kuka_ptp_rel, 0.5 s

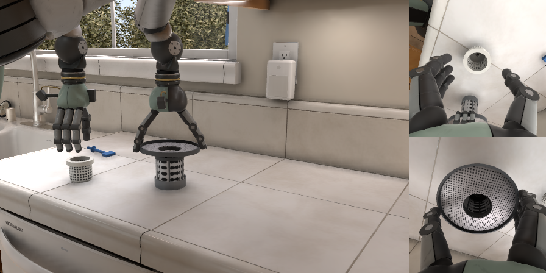R joints 112 -3 -123 74 -63 30 37, 583 26 105, 0 -1 -100, -66 75 -1, 126, tips 0 -82 142, 23 78 144, 0 81 143, -23 78 144. L joints 112 48 -112 121 -77 9 17, 456 234 106, 0 0 -100, 81 59 0, 95, tips 0 57 145, 23 -55 147, 0 -56 146, -23 -55 147. Torso joints 822. Base. Camera -108 -717 357, 72 65 -22, 67 -74 0

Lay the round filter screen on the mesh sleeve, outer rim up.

R: PTP_REL {A1 0.05, A2 0.38, A3 -0.01, A4 0.37, A5 0.02, A6 -0.15, A7 -0.07}
R: SET_index({index_x 0.0, index_y 1.4, index_z -0.3})
R: SET_middle({middle_x 0.0, middle_y -1.1, middle_z 0.4})
R: SET_ring({ring_x 0.0, ring_y 1.1, ring_z 0.2})
L: PTP_REL {A1 -0.06, A2 -0.18, A3 0.08, A4 -0.04, A5 0.02, A6 0.01, A7 0.15}
L: GRIP(95.2)
